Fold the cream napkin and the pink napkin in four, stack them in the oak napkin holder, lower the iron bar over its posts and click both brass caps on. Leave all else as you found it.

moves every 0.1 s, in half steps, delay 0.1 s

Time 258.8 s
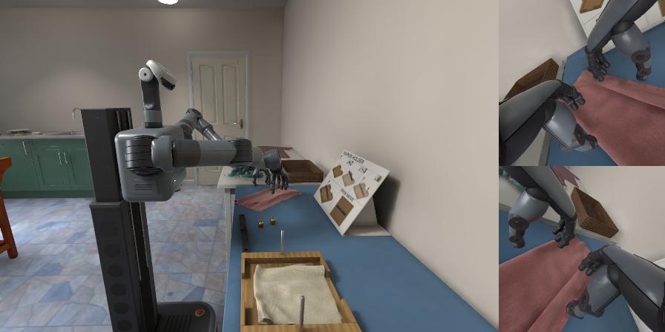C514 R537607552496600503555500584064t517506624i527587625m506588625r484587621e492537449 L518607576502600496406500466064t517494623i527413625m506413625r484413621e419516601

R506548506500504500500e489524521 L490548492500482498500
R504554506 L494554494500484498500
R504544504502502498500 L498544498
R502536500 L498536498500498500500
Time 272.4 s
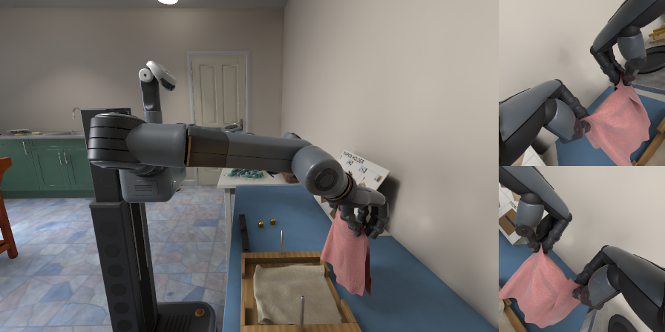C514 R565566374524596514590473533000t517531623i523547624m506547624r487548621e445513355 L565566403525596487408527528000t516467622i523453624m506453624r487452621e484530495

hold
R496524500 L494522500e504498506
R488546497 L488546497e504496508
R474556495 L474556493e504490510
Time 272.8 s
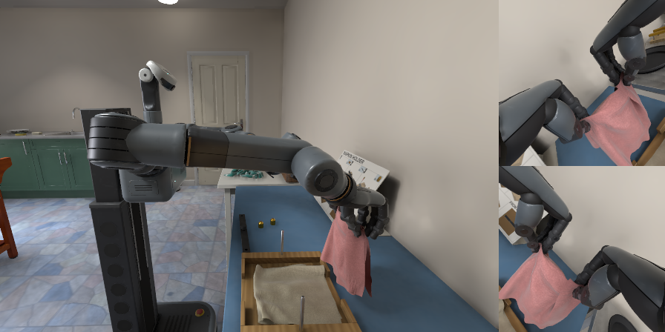C514 R565568374524596514590473533000t517531623i523547624m506547624r487548621e445513355 L564568403525596488408527528000t516467622i523453624m506453624r487452621e484530495

R458550492500502500500 L458550490500502500500e505482510
R441536487 L440536489e507482516
R429524484 L428524488e507490514
R425526486 L425526486e504494508
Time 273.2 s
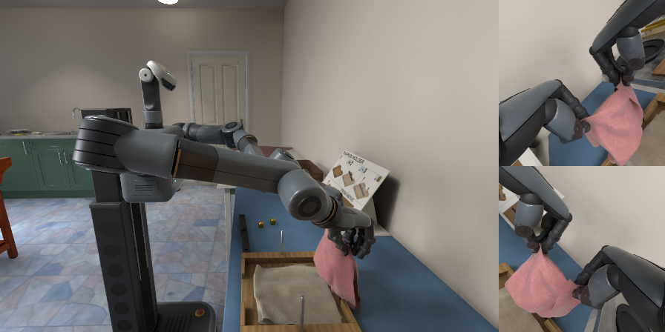C514 R557578372524596514591473532000t517531623i523547624m506547624r487548621e438514353 L556578401525596487408528529000t516467622i523453624m506453624r487452621e485527498

R428530488502500498500 L427530486
R430536491 L428534490500500500500
R430536493 L430536495
R430538497500498500500 L430538497500500498500e502510504
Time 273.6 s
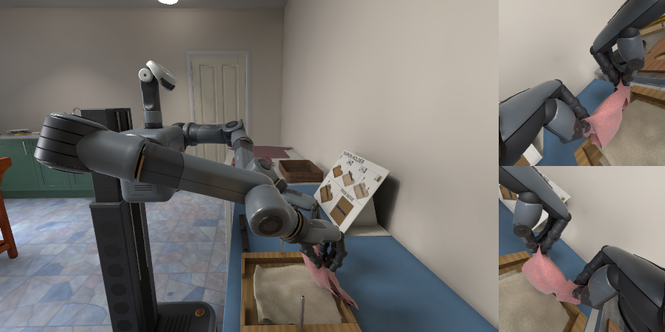C514 R541585369525596514590471531000t517531623i523547624m506547624r487548621e425513352 L541585398526596487408528528000t516467622i523453624m506453624r487452621e486527500

R432540499500498498500 L430540499e500508500
R436540499 L436542497e498518494
R442542499 L442542497500500500500e500526496
R448544499 L448544497
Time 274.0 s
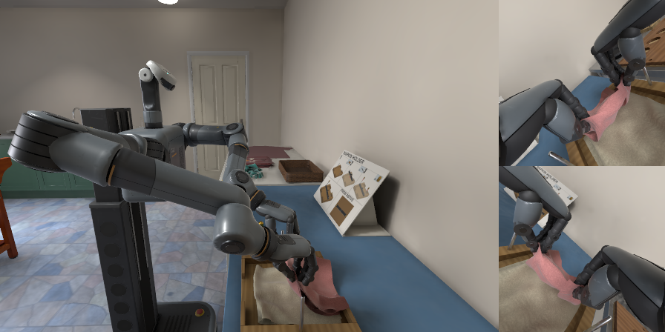C514 R527593369527595514590470532000t517531623i523547624m506547624r487548621e415513353 L526593398527595487409530528000t516467622i523453624m506453624r487452621e486530500

R452544500502500500500 L452544500
R456542498 L454544500500500498500
R460542498500500498500 L458544500
R466542498 L466540500e494534494
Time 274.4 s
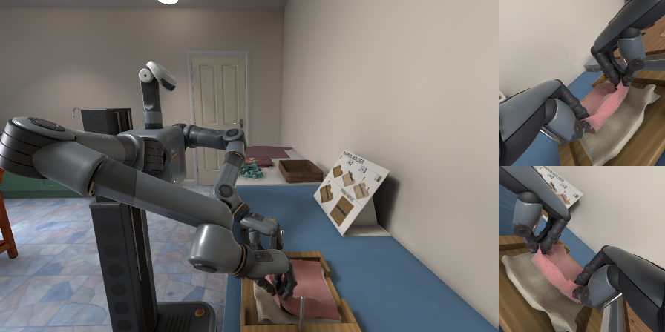C514 R516602369527595515590469532000t517531623i523547624m506547624r487548621e408516353 L516603397528595487409530528000t516467622i523453624m506453624r487452621e485536498

R472536499 L472536499498500500500e496542502
R484522499 L486522499e496530500
hold
hold
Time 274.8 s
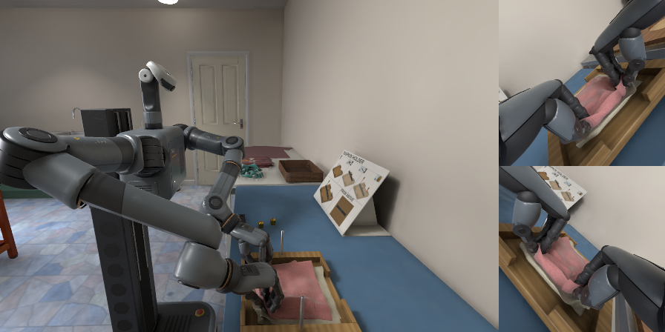C514 R510610369528595515590469532000t517531623i523547624m506547624r487548621e405520353 L510610397528595486409531528000t516467622i523453624m506453624r487452621e484543497

hold
hold
R502500502 L502498502
R506500506 L506500506 B499500497
R510500508500498500500 L508500508500498500500 B498500492
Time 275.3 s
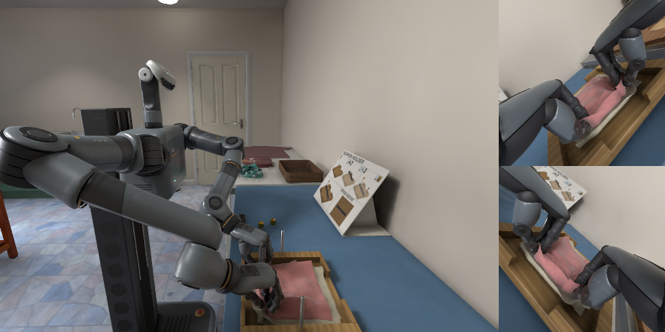C514 R511610369528595515590469532000t517531623i523547624m506547624r487548621e406519353 L510610397528595486409531528000t516467622i523453624m506453624r487452621e484543497

R512500509 L510500508 B498500486
R514500509500498498500 L510498508500498500500 B497500482
R520500513500496498500 L516500512500496500500 B497500480
R526498518500494500500 L520500518500494500500 B496500480
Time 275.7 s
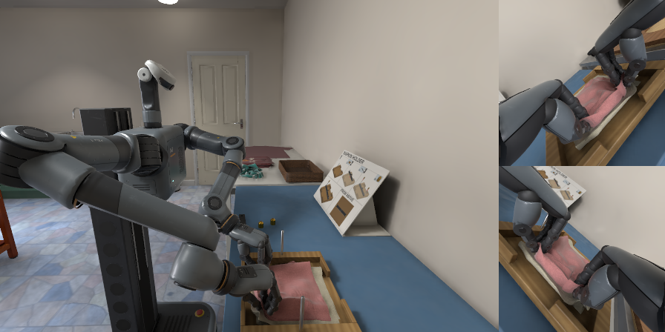C514 R509610367528595514590469530000t517531623i523547624m506547624r487548621e404519352 L509610396528595485410531530000t516467622i523453624m506453624r487452621e485543496

R530498524500494500500 L524500524500494498500 B496500480
R532500528500494500500 L526500528500494500500 B496500481
R531500527500494500500 L525500527502494500500 B497500483
R529498525500494500500 L523500525502494500500 B498500486
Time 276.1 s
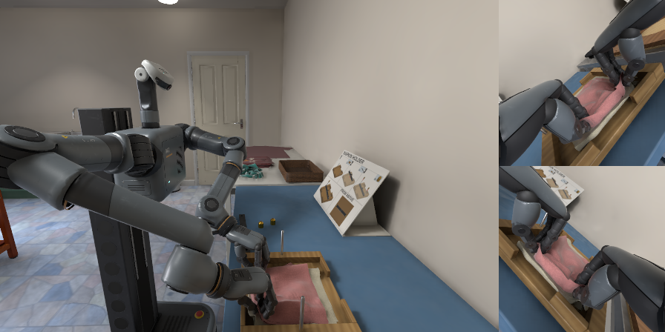C514 R507610365529595514590469529000t517531623i523547624m506547624r487548621e402518350 L507610394528595485410531531000t516467622i523453624m506453624r487452621e486543494

R525500521500494500500 L521500521500494500500 B498500490
R521500519500494500500 L515500519500494500500e507494512
R517498519 L511500517500496500500e507492512
R513500515500496500500 L511500515500496500500
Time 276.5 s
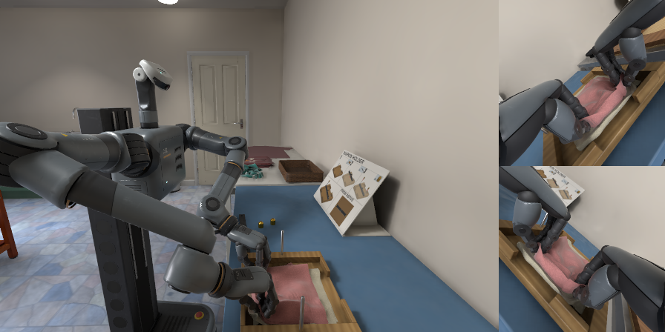C514 R508610366528595515590469530000t517531623i523547624m506547624r487548621e404517349 L508610395528595486410531530000t516467622i523453624m506453624r487452621e488542494

R511500511 L509500511
hold
hold
hold
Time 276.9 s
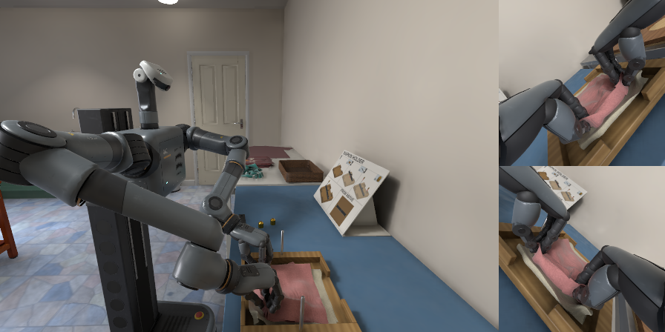C514 R511610369528595515590469532000t517531623i523547624m506547624r487548621e408517349 L510610397528595486409531528000t516467622i523453624m506453624r487452621e488542496

R512474501 L512474501
R528448504500500502500 L528448502500500502500
R538434505498500502500 L540432505
R546430505498500502500 L546430505500498502500e509462517
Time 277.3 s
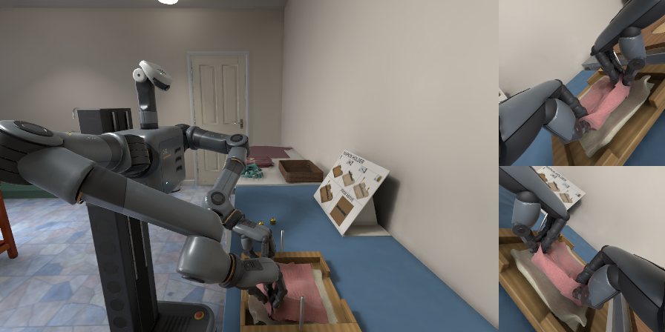C514 R513605369527595515590469532000t517531623i523547624m506547624r487548621e406516349 L513605397528595486409531528000t516467622i523453624m506453624r487452621e489539498

R552430502 L550430504e507458516
R556432502 L554432502500500502500e505462516
R558436504500500502500 L560436504
R561440506 L563440505500500502500
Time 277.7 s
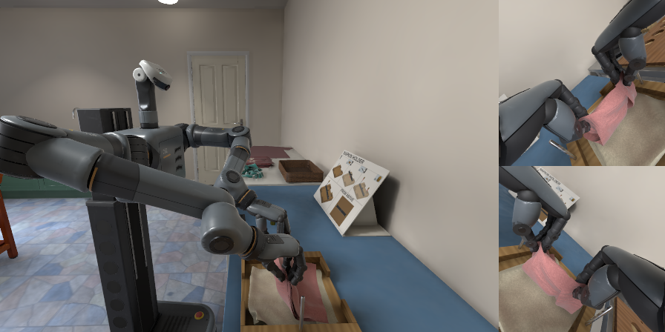C514 R524590369526595515590471532000t517531623i523547624m506547624r487548621e410514349 L523590398527595487408529528000t516467622i523453624m506453624r487452621e491531501

R565442505 L567442505
R567446505498500500500 L567446505
R569450505498500498500 L569450505e498478500
R571452505500500496500 L571452505500500496500
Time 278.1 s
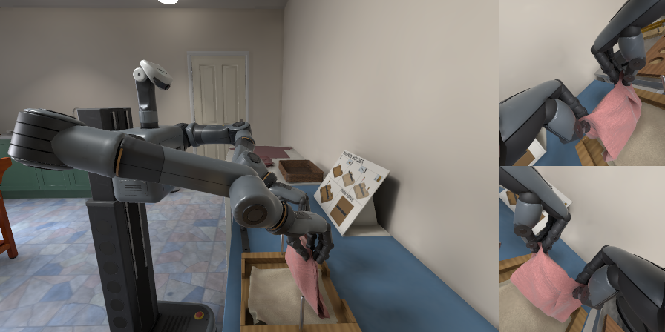C514 R538578370525596514590472533000t517531623i523547624m506547624r487548621e420511350 L537578399525596487408528528000t516467622i523453624m506453624r487452621e492527503

R573454505502500494500 L573454505500500494500
R575458505503500492500 L573458505497500492500
R577470504503500492500 L577468504497500490500
R581480504503502492500 L581480506497500492500e493506482
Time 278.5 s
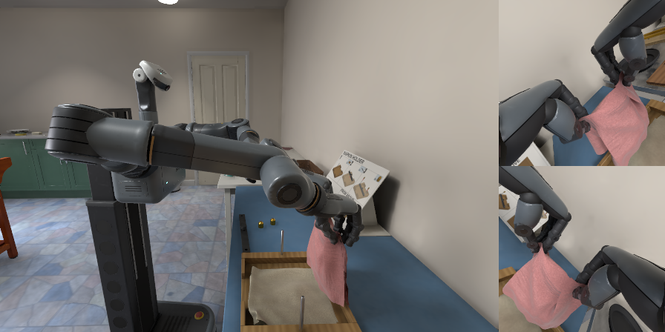C514 R553568371528595515589468532000t517531623i523547624m506547624r487548621e433510353 L552568400528595486409531528000t516467622i523453624m506453624r487452621e491525502

R582496502 L583498506e488512471
R580512502 L581512504
R558538504 L558540502500500498500
R528558502e535526513 L530560502
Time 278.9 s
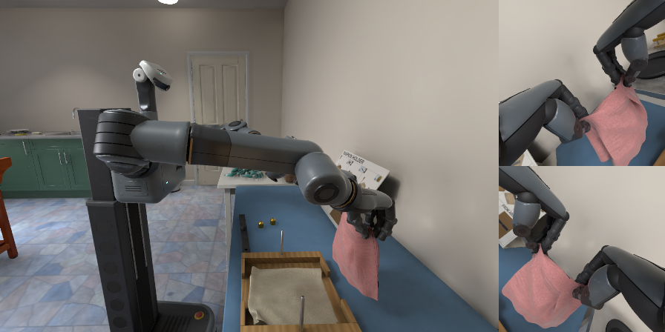C514 R571567372531594517588465531000t517531623i523547624m506547624r487548621e448513358 L570566401531594485410534527000t516467622i523453624m506453624r487452621e488528495

R488556499498500502500e504510500 L488558499500500502500
R456540497496500506500 L454542495500500506500
R431520495496500506500 L429524495503500508500
R417508494496500506500 L417508494503500508500e514482531
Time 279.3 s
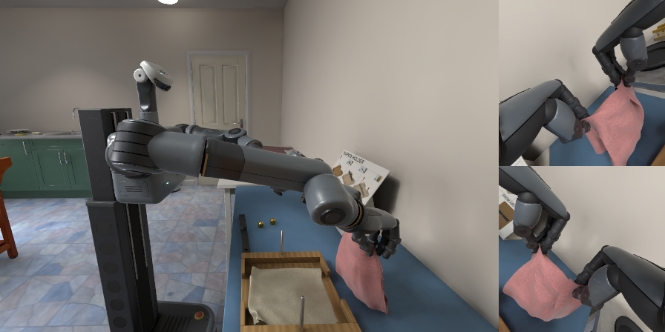C514 R571578372529594516589468532000t517531623i523547624m506547624r487548621e451516359 L570578400529595486409532527000t516467622i523453624m506453624r487452621e488534494

R413506492496500506500 L413506494
R413510492 L413508494
R415512494e455498483 L415512494500500502500e505488516
R415514496e420500482 L417512494
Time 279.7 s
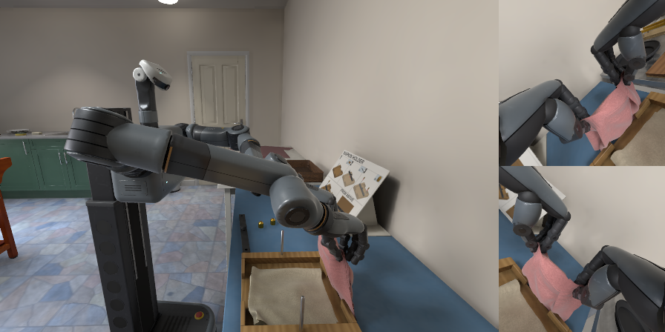C514 R552580370526596513590471532000t517531623i523547624m506547624r487548621e436511353 L552580399526596487408529528000t516467622i523453624m506453624r487452621e491531500

R418520498502500500500 L417520496
R417530496 L419530496
R426544497 L423546496500500500500
R434552497500500498500 L432552497500500498500
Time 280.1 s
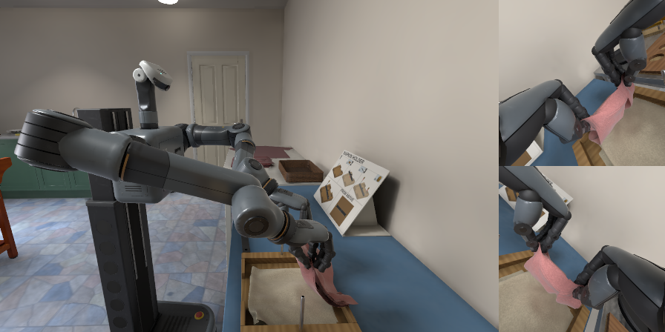C514 R535585369526596514590471532000t517531623i523547624m506547624r487548621e419512350 L534585398526596487408529528000t516467622i523453624m506453624r487452621e491530502

R436558499 L436556499
R436558499e476508500 L438558499e495524486
R440560498502500500500e474508500 L440562498e491524483
R446564498 L446564500500500498500e491530481
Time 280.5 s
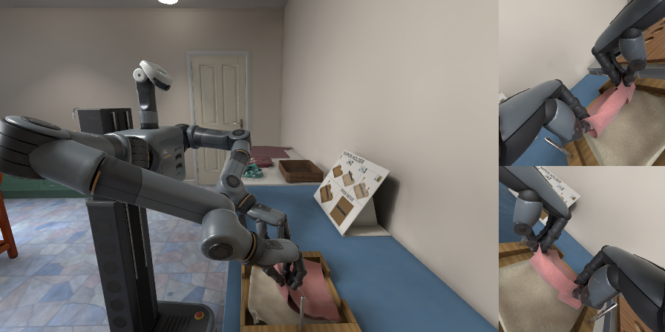C514 R521596369527595514590470532000t517531623i523547624m506547624r487548621e409515349 L520596398527595486409530527000t516467622i523453624m506453624r487452621e491536500

R458560499502498498500 L456560499e489534485
R470548498 L470548498e489526485
R486526501 L484530499
hold
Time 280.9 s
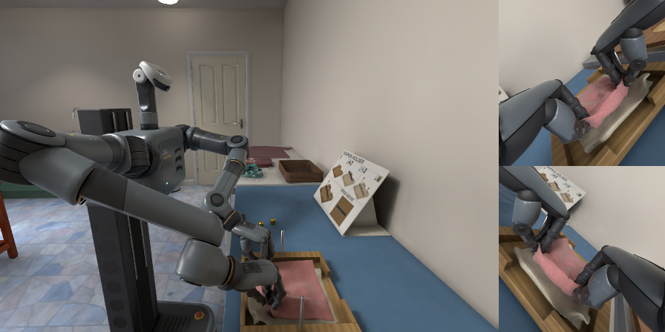C514 R511609369528595516589468532000t517531623i523547624m506547624r487548621e408516349 L510609398528595486409531527000t516467622i523453624m506453624r487452621e489542497

hold
hold
R510478501 L512476501
R524454500500500502500 L526452502
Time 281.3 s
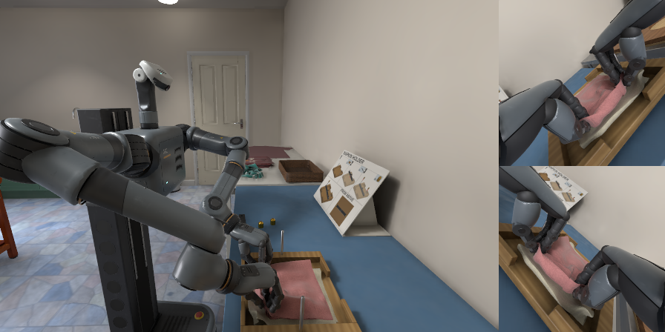C514 R511610369528595515589469532000t517531623i523547624m506547624r487548621e409516349 L510610398528595486409531527000t516467622i523453624m506453624r487452621e488543497

R534438502 L536438503500500502500
R540432505498502502500e496498500 L540434503e509462515
R546434505e510494503 L546434503
R552436502 L550436502502500502500
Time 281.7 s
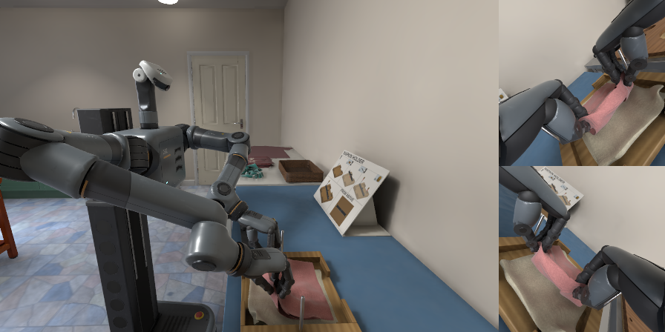C514 R517598369526595515590470532000t517531623i523547624m506547624r487548621e407515349 L516598398527595486409530527000t516467622i523453624m506453624r487452621e490537500

R554440502500500502500 L554440502
R556440504 L556442504
R558444504498500500500 L559444506
R561446506 L563446505500500500500e500474504
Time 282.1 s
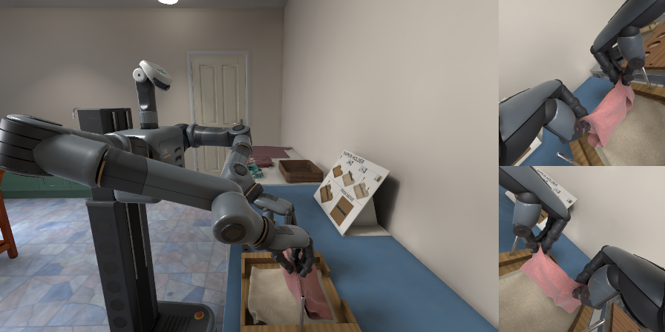C514 R528585370525596515590471532000t517531623i523547624m506547624r487548621e413514349 L528585398526596487408529528000t516467622i523453624m506453624r487452621e492531502

R565450505 L562450503
R564454503 L565454505
R566456503500500498500 L567456505498500498500
R567456505502500494500 L569458505498500494500
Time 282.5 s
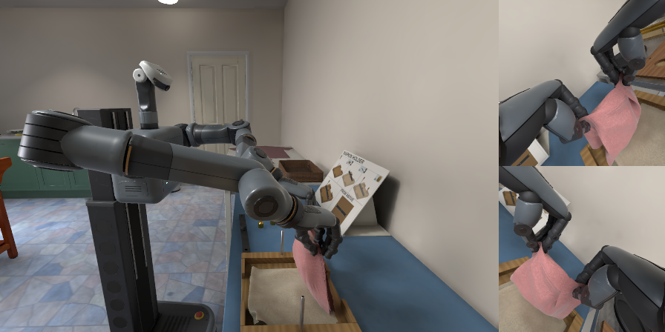C514 R542575370525596514590472533000t517531623i523547624m506547624r487548621e423512350 L541575399526596487408528528000t516467622i523453624m506453624r487452621e491526503

R569462505503500492500 L569462505497500492500e495488492
R570468503503500492500 L571468505497500492500
R574482503502502494500 L575480505497500492500
R577494504502502494500 L577496504498500494500
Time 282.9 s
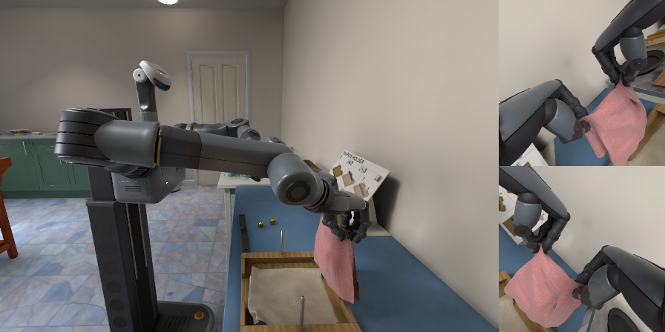C514 R557566371529594516589467532000t517531623i523547624m506547624r487548621e435511353 L556566400530594486409532527000t516467622i523453624m506453624r487452621e491525501

R579508504 L577510504
R572522503 L572524503500500498500
R542546503 L544546501
R508566499 L508568501
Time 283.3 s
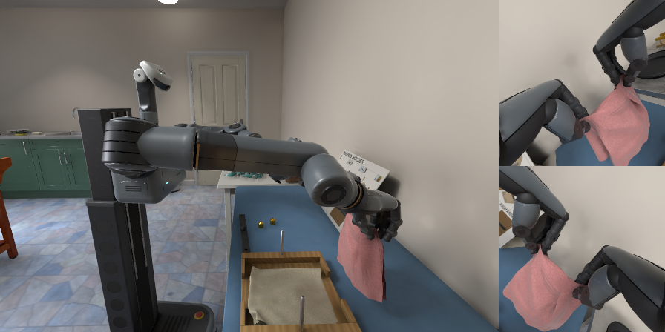C514 R573568372531594517588465531000t517531623i523547624m506547624r487548621e451516358 L573568401532594485410535527000t516467622i523453624m506453624r487452621e487530493

R478568498498500500500e491514493 L476570498500500500500e505524510
R458558497498500502500 L456560497500500502500
R442544496498500502500 L442546496500500504500
R429538493498500504500 L429536495500500504500
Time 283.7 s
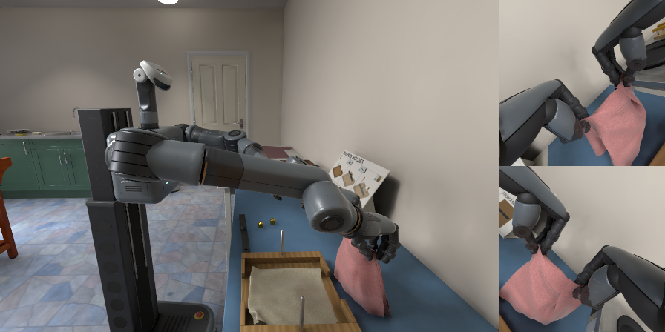C514 R571581372530594516588466532000t517531623i523547624m506547624r487548621e451520357 L570581400531594485410534527000t516467622i523453624m506453624r487452621e488536494

R425530493498500504500 L425528493502500504500
R423528494498500504500 L425528493502500504500e507494516
R423526496500500504500 L425526493500500504500
R425524495500500504500 L425524495500500504500
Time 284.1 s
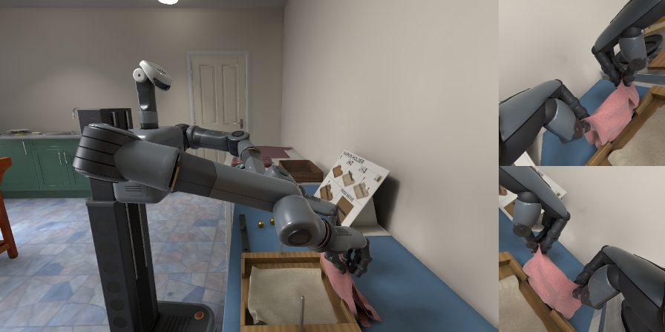C514 R555589370528595515589469532000t517531623i523547624m506547624r487548621e439517352 L555589399529595486409532527000t516467622i523453624m506453624r487452621e490536499

R423524496 L421522496
R424522498500498500500 L421522496
R422524498 L422524498500500498500e500502504
R422526498502500498500 L424524498
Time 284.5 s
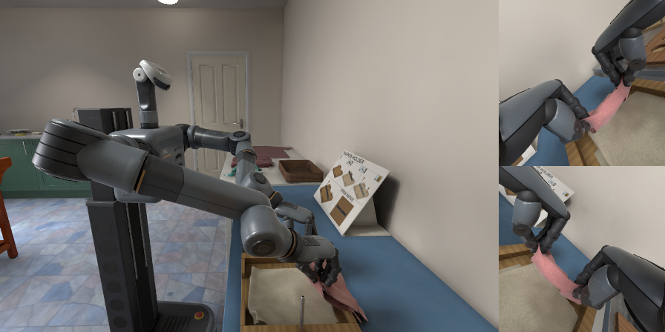C514 R539594370527595515590469532000t517531623i523547624m506547624r487548621e426516349 L538594398527595486409530527000t516467622i523453624m506453624r487452621e491538501

R424528498 L426528497
R428532499 L428534499500500500500
R432538499 L430538499500500498500e493518488
R436542499500500498500 L434542497e491518485
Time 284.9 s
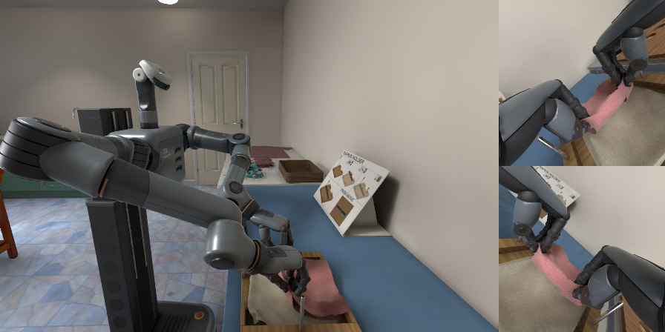C514 R525599369529595515589468532000t517531623i523547624m506547624r487548621e413515349 L524599398529595486409532527000t516467622i523453624m506453624r487452621e491541501

R452534498 L452536498e493514488
R472524498 L470526498
R482520497 L482520501
R484520499e494508498 L484520501500500500500
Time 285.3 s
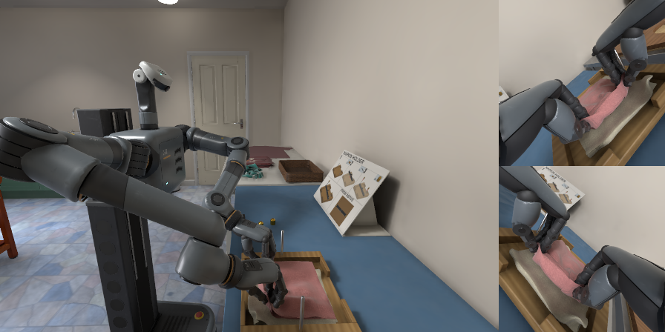C514 R513607369530594515589467531000t517531623i523547624m506547624r487548621e408515349 L512607398530594486409533527000t516467622i523453624m506453624r487452621e489544498

R488514501502498500500e494510498 L488514501
Re496506496
hold
hold
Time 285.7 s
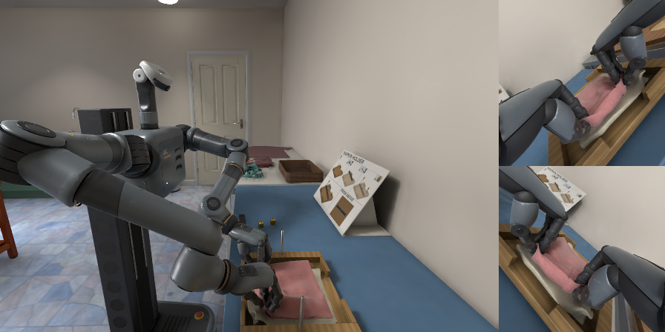C514 R510610369530594516589467532000t517531623i523547624m506547624r487548621e407517349 L509610398530594486409533527000t516467622i523453624m506453624r487452621e488545497

hold
hold
hold
R498498500t504530488i499485493m500493496r500501500 L498498500t504472489i499516492m500507496r500499500
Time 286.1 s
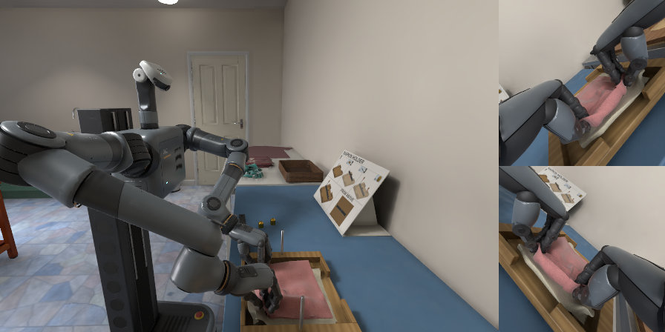C514 R510610369529594516589467532000t517531623i523547624m506547624r487548621e407517349 L509610398530594486409533527000t516467622i523453624m506453624r487452621e488545497

R496498500t502516495i500499499m500505500r499509501 L496496500t503486495i500499499m500494499r499489501
R494496500t501496500i502521503m500522501r498520502 L494494500t501506500i502481501m500478501r498479501
R492494501t500485501i503530502m500526502r498527500 L492496501t501517501i503472501m500474502r498477501
R492496501t500480501i503527500m500520500r498522500 L492496499t500522502i503474500m500481500r499485500
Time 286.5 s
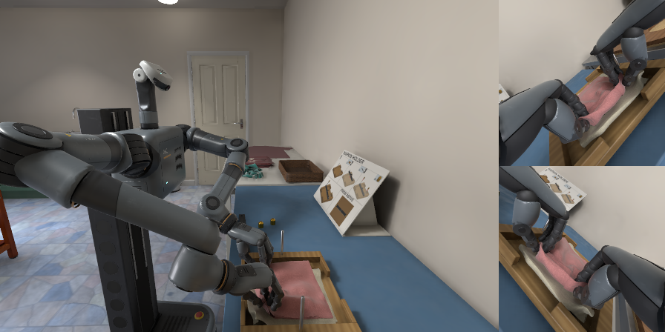C514 R509609369529594516589467532008t517533622i524556626m506559625r486561622e406517349 L508609398530594486409533527008t517466622i524443625m506441625r486438622e488545497

R494496500t500486501m500513499r499511499 L492496499t500514501m500487499r499491499
R494496500t500495500i501505499r500504499 L494496500t500505500i500495499m500494499r499493499
R494490500 L494490500
R496466500t500501500m500501500 L496464500500500498500i500501500r500497500
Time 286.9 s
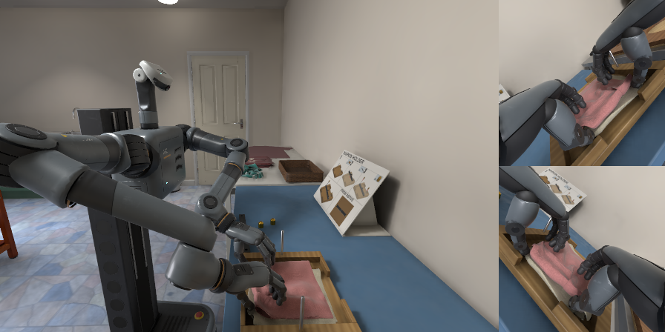C514 R508609369529594516589467532045t517516624i526577625m506577625r485577621e403518349 L507609398530594486409533527044t517484623i526423624m506423624r485424621e488545497

R500438500 L502436500
R514416503 L514416501e511458515
R534404504e488480507 L532406502e513450517
R560410502 L558412502e511456517
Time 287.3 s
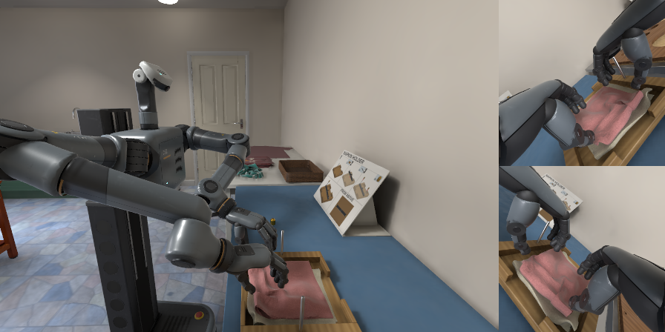C514 R509595369529594516589467532044t517516624i526577625m506577625r485577621e397516351 L508594398531594486410534527044t517484623i526423624m506423625r485423621e490540499

R583424504 L580426502e510462521
R589448512500502502500 L593450513502502504500
R586464524498504504500 L596464527502504506500
R564482551495504508500 L579482560505504508500e516484561
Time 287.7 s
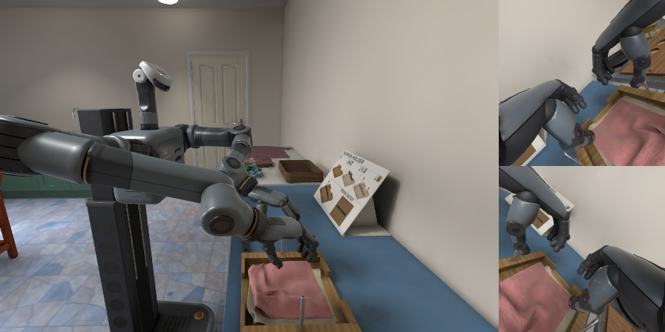C514 R526580370528595516590468532044t517517624i526577625m506577625r485577621e405514350 L526580399529595486409531528044t517484623i526423624m506423625r485423621e492532503

R540492579495504510500 L555492590507506510500e518482585
R521496595495504510500 L534496608507506510500e516488603
R513496597495504508500 L522498613505504510500e508490608
R507498598497504508500 L516500613505504510500e500490604
